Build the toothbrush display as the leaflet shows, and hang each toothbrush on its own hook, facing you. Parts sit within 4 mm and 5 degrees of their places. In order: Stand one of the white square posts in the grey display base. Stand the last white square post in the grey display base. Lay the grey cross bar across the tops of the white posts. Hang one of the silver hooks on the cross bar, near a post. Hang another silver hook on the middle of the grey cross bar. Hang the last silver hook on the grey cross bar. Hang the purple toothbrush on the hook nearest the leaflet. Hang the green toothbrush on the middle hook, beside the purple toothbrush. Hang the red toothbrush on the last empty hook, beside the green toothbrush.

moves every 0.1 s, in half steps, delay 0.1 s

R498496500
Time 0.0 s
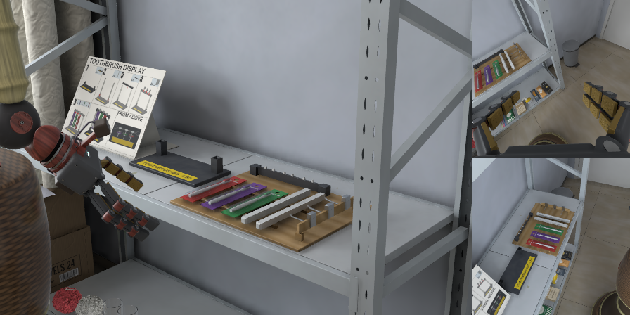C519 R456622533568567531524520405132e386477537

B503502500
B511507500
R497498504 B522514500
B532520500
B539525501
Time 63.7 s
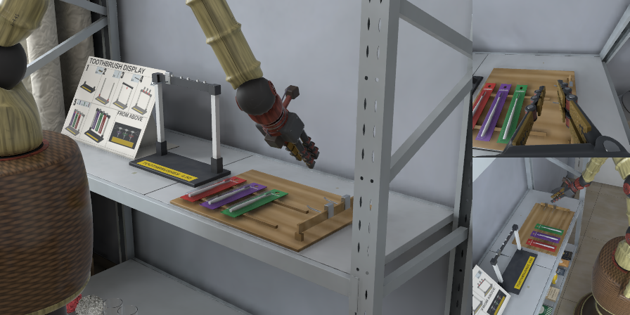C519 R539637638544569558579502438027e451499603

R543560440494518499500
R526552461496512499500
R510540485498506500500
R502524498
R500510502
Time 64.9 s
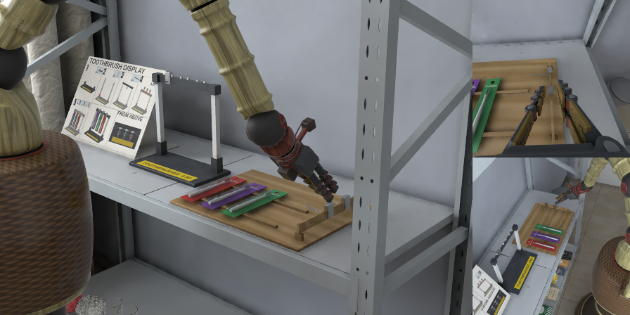C519 R547652627550571550571500430027e459512598

hold
R498496502
hold
hold
R501508504
R507526509
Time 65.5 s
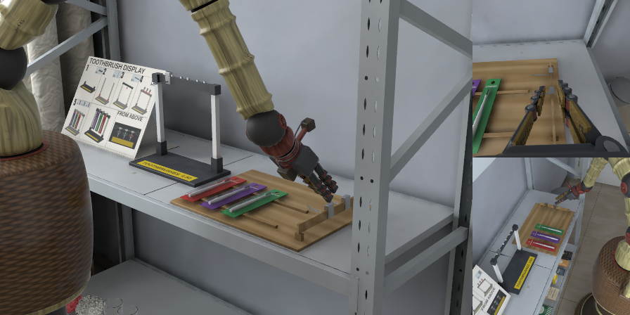C519 R547652628550571550571500430027e459512598

R508540511
R507540509
R503532507
R499522504
R500512502
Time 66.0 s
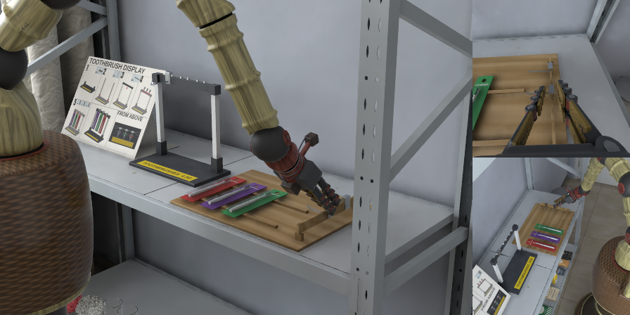C519 R549662630549571550571500430027e463520599

R498506500
R498502500
hold
R498496502
R498496502500500500473
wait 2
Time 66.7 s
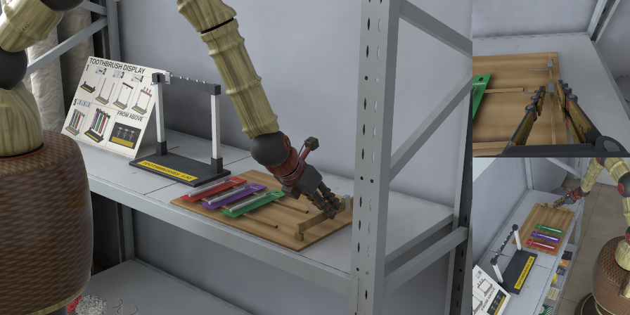C519 R549664630550571550571500430027e464522599

hold
hold
hold
hold
hold
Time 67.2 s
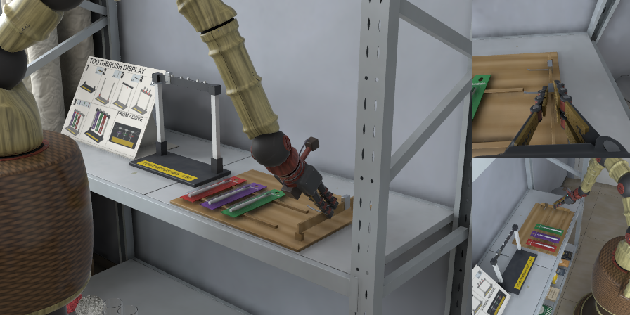C519 R549664630550571550571500430012e465523599

hold
hold
R496466499
R496434501
R490402511500496500500
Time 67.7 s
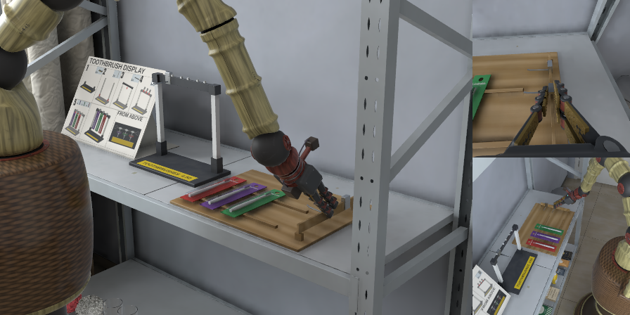C519 R549663630550571550571500430012e464521599

R480392523500492500500
R467396542500484500500
R453410560500476500500
R443420572500470502500
R439424580500468502500
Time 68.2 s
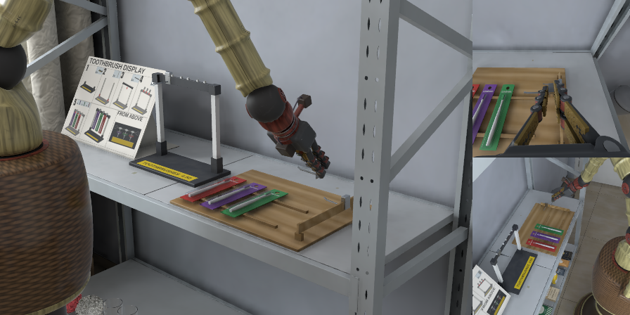C519 R543638638545571554578499437012e453502603

R439426580502468500500
R437428582502468500500
R437426580502468500500
R435426579500466502500
R435430581500466502500
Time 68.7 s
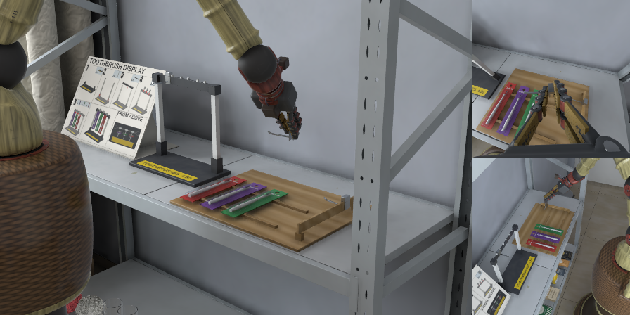C519 R529620658529571564591499459012e443489610

R435432583502466500500
R433436585502466500500
R433438585502466502500
R430444589500464502500
R430448591502464500500
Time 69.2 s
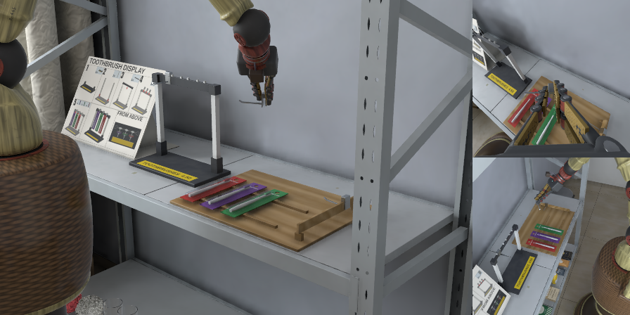C519 R512604678510571570599500487012e433480618

R428454590502464500500
R428458590502464500500
R427464592500462500500
R425470594500462502500
R425478596502462502500
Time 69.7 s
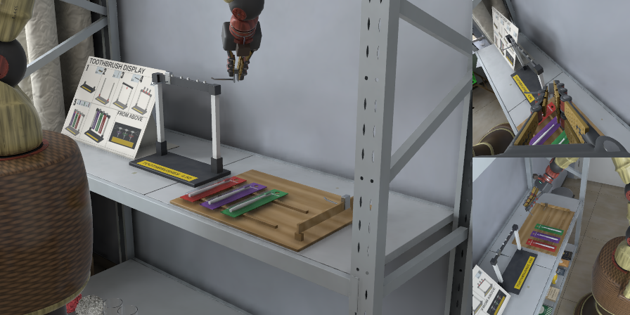C519 R495593701488571569598499518012e427477627

R425482596502462500500
R425488594502462500500
R425490592502462500500
R425492592502462502500
R425494592502462502500
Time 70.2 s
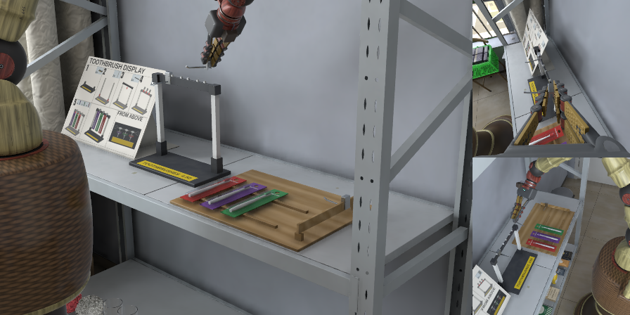C519 R478590723468571562589500546012e426479640

R431502585502466500500
R440510574502470500500
R461520547502480500500
R483528520
R496522499502498500500
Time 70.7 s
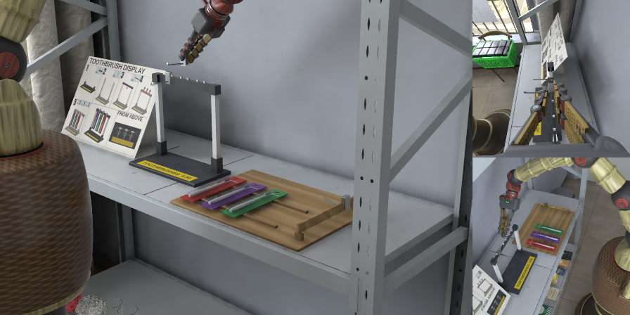C519 R460592746449571549570501572012e427487655

R499510494
hold
hold
hold
R500498498
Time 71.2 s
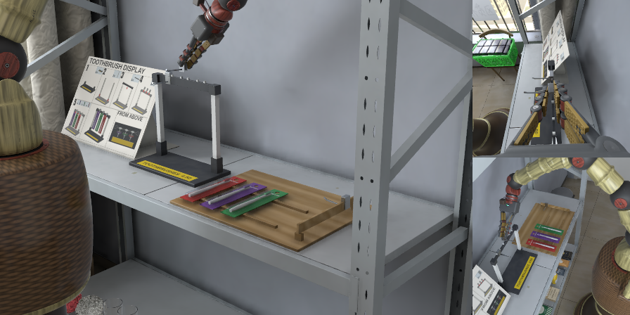C519 R460596746449571549569500572012e428488656

hold
hold
hold
R501496492
hold
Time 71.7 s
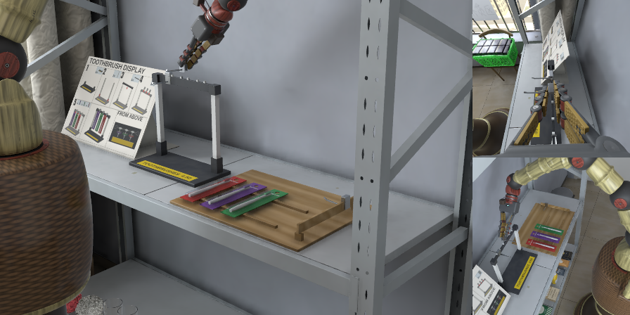C519 R460596746449571549569500572012e428488656

hold
hold
R500504498
R500510498502500502500
R500516498
R500514498
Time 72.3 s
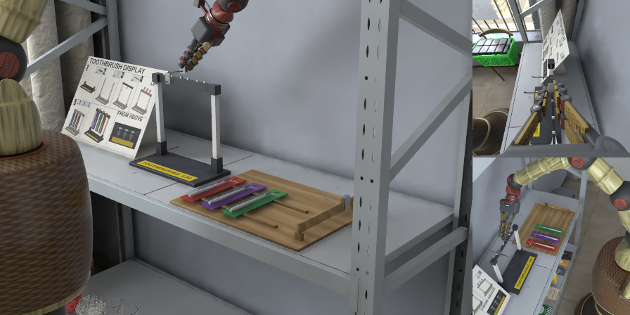C519 R460598746448570549569500573012e429489656

R500512498
R498512498
R498514498
R499514496
R499516496
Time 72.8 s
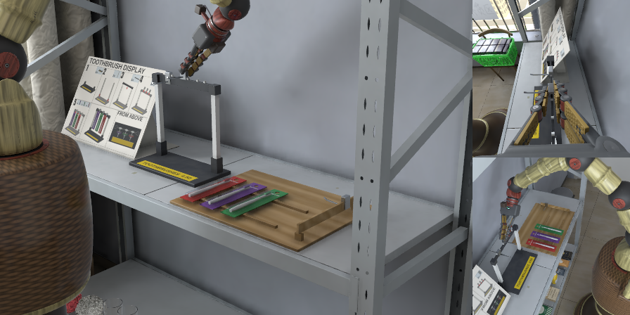C519 R460602746448570549569500572012e431492657

R499518496
R499518496
R500516498
hold
hold
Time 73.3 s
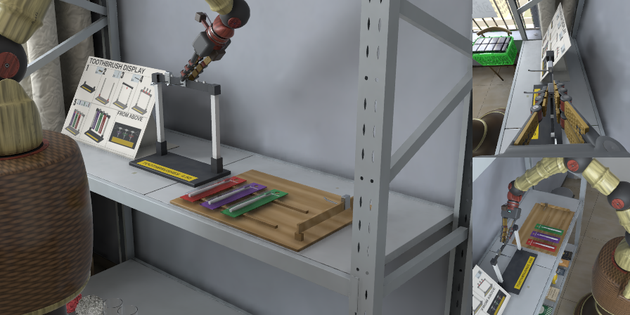C519 R461607746448570549569500572012e432494659

R499498496
hold
hold
R498498498500500500515
R498496498
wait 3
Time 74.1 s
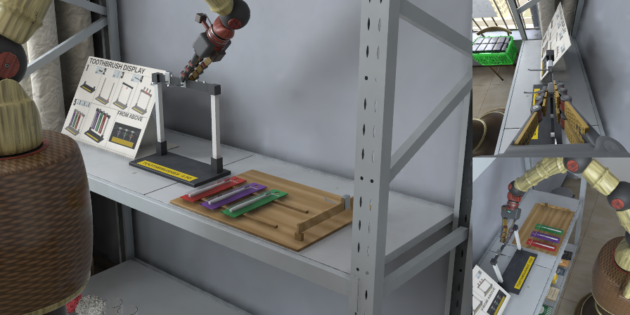C519 R461608746448570549569500572012e432494659

hold
hold
hold
R499468496
R501442494502502500500
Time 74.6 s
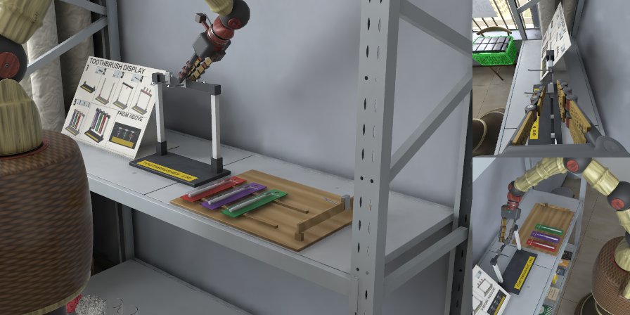C519 R460607746448570549569501572027e432494659

R515424478504510499500
R533434458506518499500
R554464439506528501500
R566500427503534505500
R572522422503538507500
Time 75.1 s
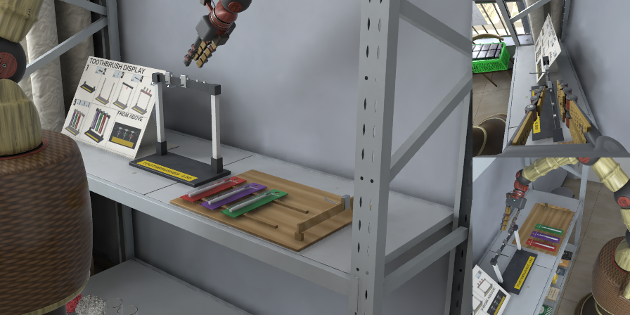C519 R468594737456568559579498561027e428485649

R574522422503538505500
R573520420501538504500
R573520418501538504500
R573522416502538502500
R573524416502538502500
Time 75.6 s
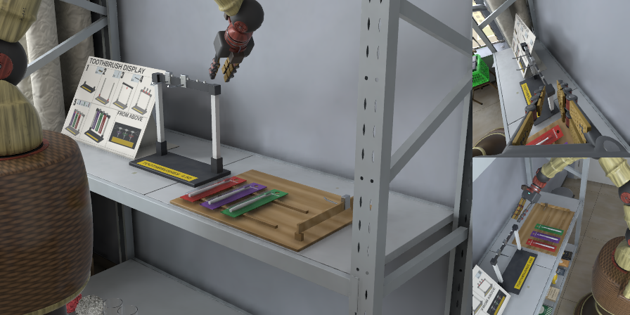C519 R488601718475565572595501531027e433485637

R573528418500538502500
R573530420498538502500
R573532420498536500500
R573534420498536500500
R572538422498534500500
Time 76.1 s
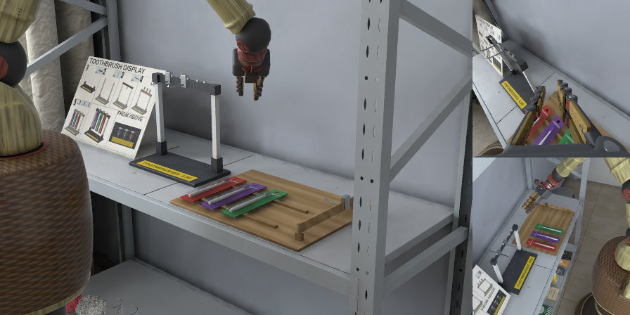C519 R507609697499564577600503499027e438487626

R570538422498534500500
R568542423496534499500
R570542424496532499500
R568546425496530499500
R568548425496530499500
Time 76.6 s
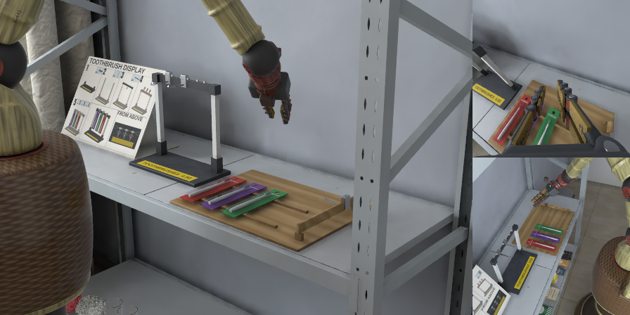C519 R525620677520566573595503470027e444492618

R568548425496530499500
R568548425494530499500
R566550427494530499500
R565550429494528499500
R566550427494528497500
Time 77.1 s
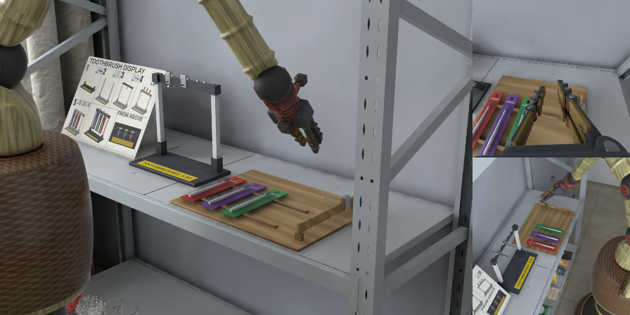C519 R543633657537568563585503447027e453501611

R567548429494526497500
R558552436494524499500
R546552448496520499500
R527546470
R512534488498506500500
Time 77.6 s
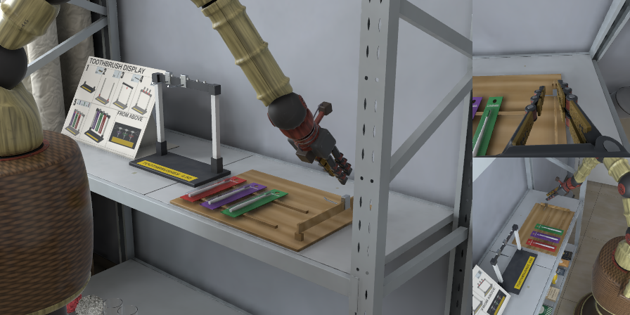C519 R558648641548570552573500432027e460513606

R502520500
R497508504
hold
Re522500501
hold
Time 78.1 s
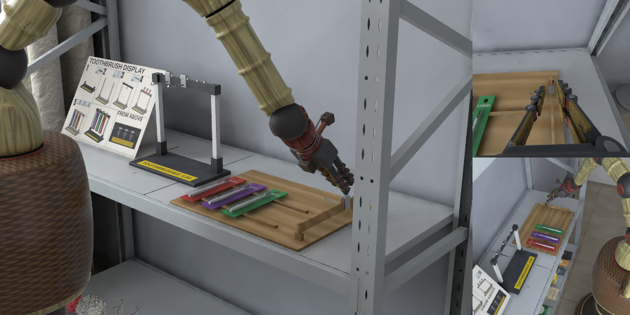C519 R559652640549571551572500431027e463518606

hold
R503516507
R506534513
R506544513
R507536509
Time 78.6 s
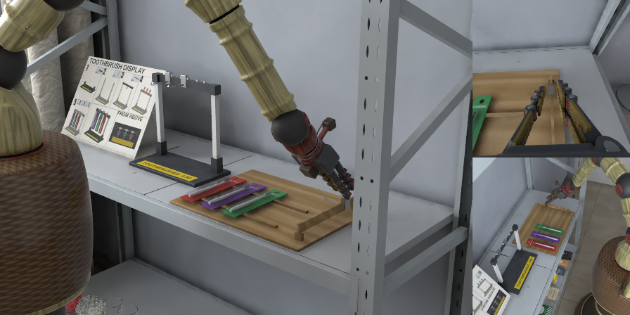C519 R560656641549571551572500431027e465521606

R503528507
R499520504
R498512502
R498504502
hold
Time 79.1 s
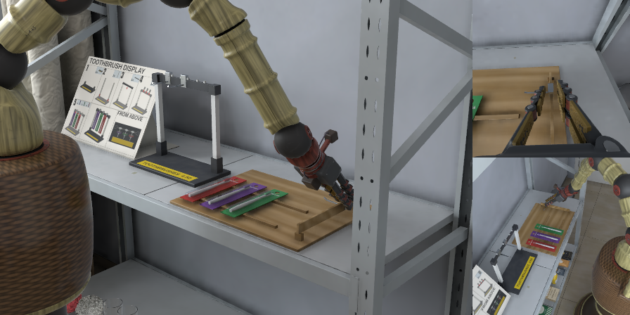C519 R561664643549571551572500431027e468528607

hold
R496498499500500500473
hold
hold
hold
hold
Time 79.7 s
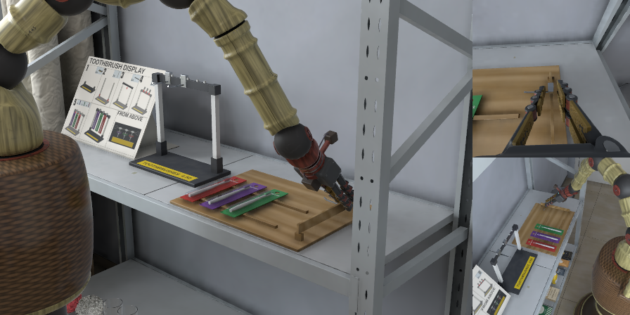C519 R561664643549571551572500431027e468528607

hold
hold
hold
hold
hold
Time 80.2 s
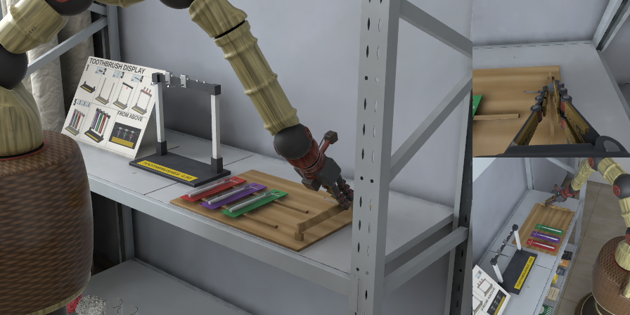C519 R561664643549571551572500431012e468528607

hold
hold
R495494505
hold
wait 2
R496468501
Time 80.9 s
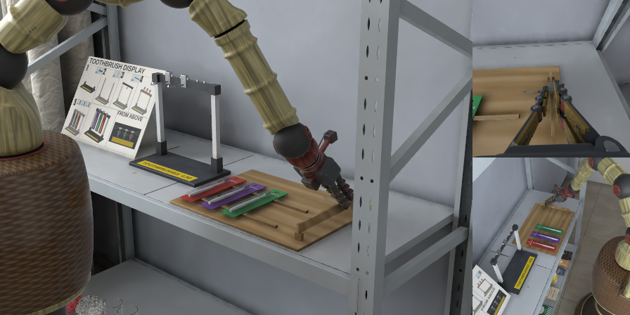C519 R561664643549571551572500430012e468528608

R493436503
R488402510501496496500
R477394519501492494500
R462402539503484496500
R445416556504476499500
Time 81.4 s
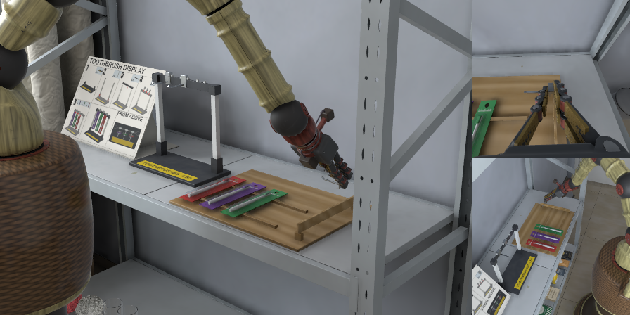C519 R559648645550569552573498432012e462515608

R435428569506472499500
R430432572506470499500
R428434574506468501500
R426434574506466501500
R426434576504464499500
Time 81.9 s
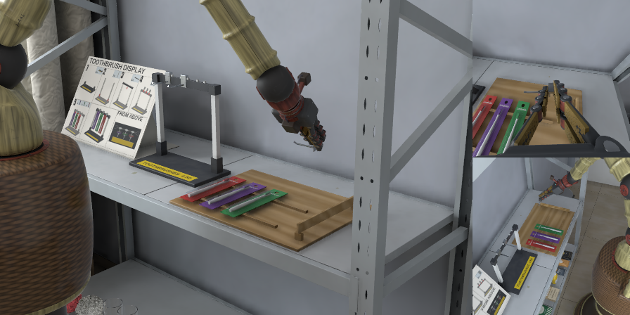C519 R544630661537567565587500450012e452501612

R426436576504464499500
R426438576504464501500
R424442576504462501500
R424444577504460499500
R422446577502460498500
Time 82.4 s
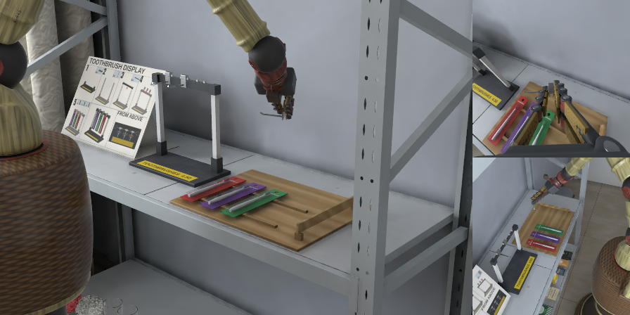C519 R525614680516564575598500478012e444492618

R421450579502460500500
R421452579500458500500
R424458577500458498500
R424460576498458498500
R424464574498458498500
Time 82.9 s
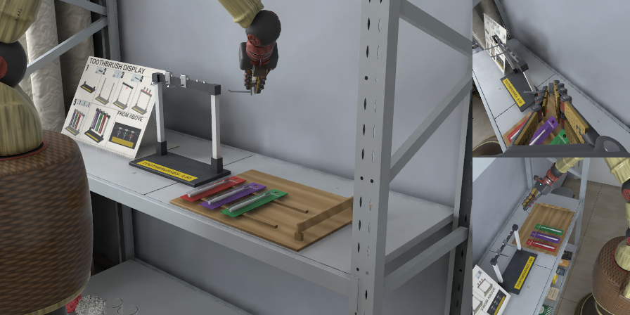C519 R506603700491564576599499513012e438487626

R426466572498458498500
R428470572496458499500
R431470570496460497500
R431472568497460495500
R430474564497460495500
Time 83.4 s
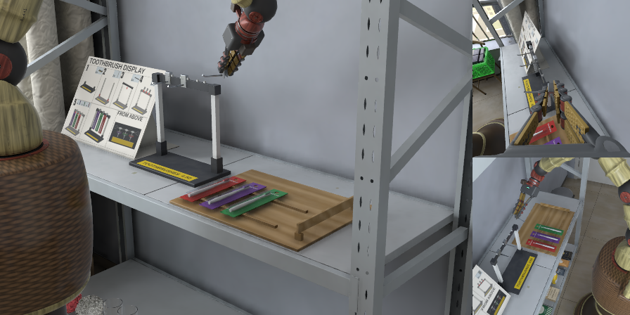C519 R488595719466567566588498548012e435486637

R434480561494462497500
R443492554494468497500
R462510535494478501500
R481522515
R496522501500498502500
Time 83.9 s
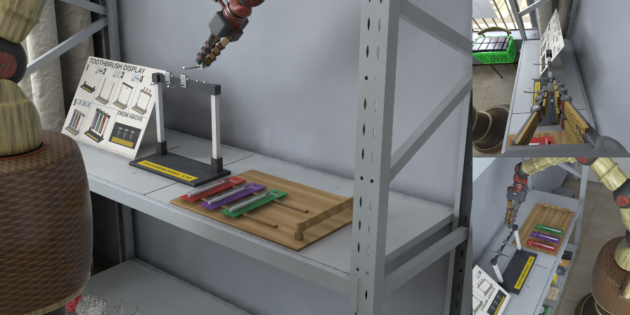C519 R473592734450571550570499571012e433489649

R499512496
Re517502511
R499496496500500500500
hold
hold
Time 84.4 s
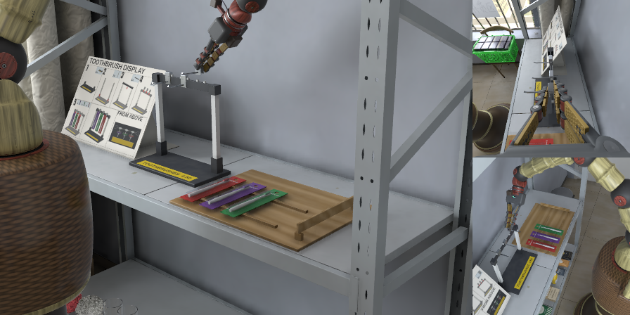C519 R473596734449571549569500572012e434490650

hold
Re515504510
R501496494
hold
R501496494
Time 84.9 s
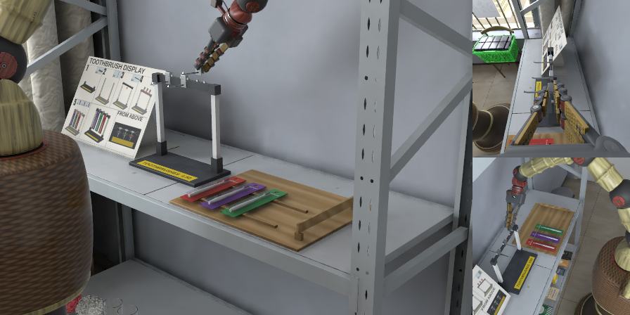C519 R473596734449571549569500572012e434490650

hold
hold
R500504498
R500512498
R500516498502500502500
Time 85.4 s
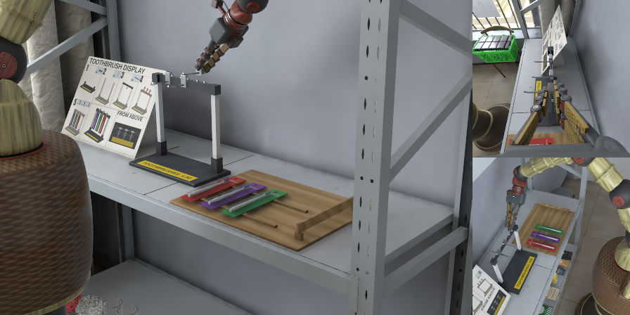C519 R473597734449571549569500572012e435490650

R500514498
R500514498
R498512498
R499512496
R499512496
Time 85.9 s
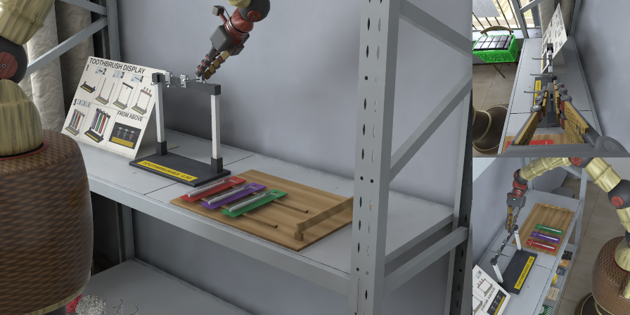C519 R473601734448570549569500572012e437493652

R501514496
R500514498
R502512500
R502510500
R502510500
